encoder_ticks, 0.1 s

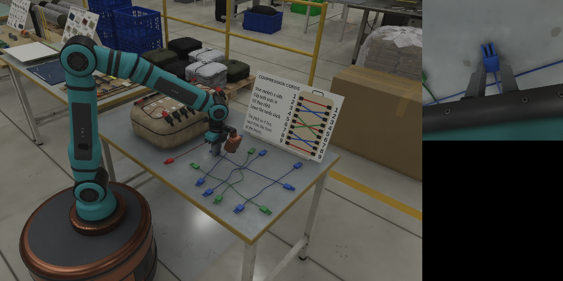R joints 15 3 119 0 58 48, 610 -144 14, 0 0 -100, 89 46 0, 22. Camera 107 -1217 884, 34 76 -56, 91 -41 0
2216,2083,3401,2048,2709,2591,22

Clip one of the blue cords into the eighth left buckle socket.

2220,2080,3385,2048,2728,2586,0
